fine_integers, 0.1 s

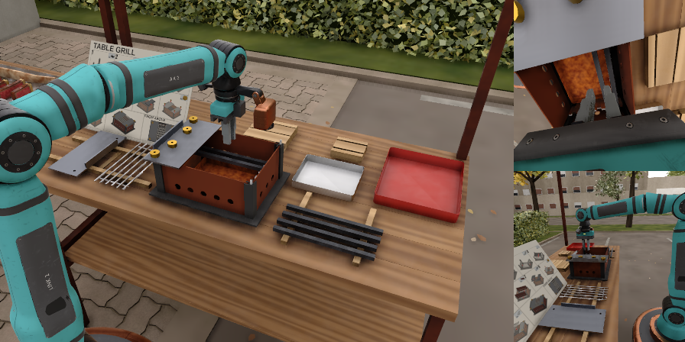R 652 13 154, 0 -1 -100, 96 27 -1, 17. Base. Camera -106 -711 796, 62 52 -59, 64 -77 0
65175,1304,15395,19000,24997,-135,1750,0,0,0

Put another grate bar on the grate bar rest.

65108,2524,13099,19027,25036,-35,1750,-7,3,1
